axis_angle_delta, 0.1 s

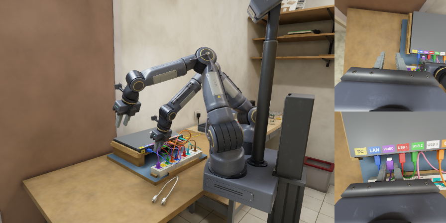R 452 117 107, 31 -5 -95, -17 -99 0, 19. L 499 327 285, 46 -8 -88, -16 -99 0, 31. Base. Camera -185 984 543, 54 -81 -21, -83 -56 2

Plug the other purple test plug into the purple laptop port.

right position: 0.3 -0.1 0.1; gripper: 0.0
left position: 0.0 0.0 0.0
base: 0.0 0.0 0.0
